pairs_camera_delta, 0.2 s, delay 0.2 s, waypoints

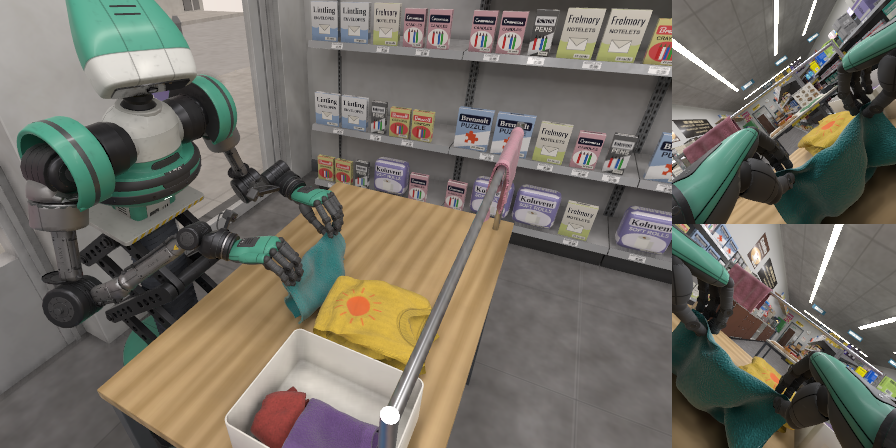R -90 108 852, 63 72 30, 75 -45 -49, 4, tips 16 39 123, 21 56 125, 4 58 125, -12 52 121, -27 55 110. L -18 22 972, 47 88 7, -57 24 79, 4, tips 16 -39 123, 21 -57 125, 4 -58 124, -12 -53 122, -27 -55 110. Base. Camera 666, -2 -84 -55

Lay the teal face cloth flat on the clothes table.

R: position x=-18 y=+11 z=+20 rotation rx=+0.5 ry=-1.5 rz=+1.9 grip=-4 thumb thumb_x=+0 thumb_y=+8 thumb_z=-3 index index_x=+0 index_y=-4 index_z=-1 middle middle_x=+0 middle_y=-1 middle_z=+0 ring ring_x=+0 ring_y=+1 ring_z=+0 little little_x=+0 little_y=+0 little_z=+0 | L: position x=-18 y=+8 z=+18 rotation rx=+1.8 ry=-0.7 rz=+1.8 grip=-3 thumb thumb_x=+0 thumb_y=-8 thumb_z=-3 index index_x=+0 index_y=+5 index_z=-2 middle middle_x=+0 middle_y=+2 middle_z=-1 ring ring_x=+0 ring_y=+0 ring_z=+0 little little_x=+0 little_y=+0 little_z=+0 | base forward=+0 left=+0 turn_left=+0.0
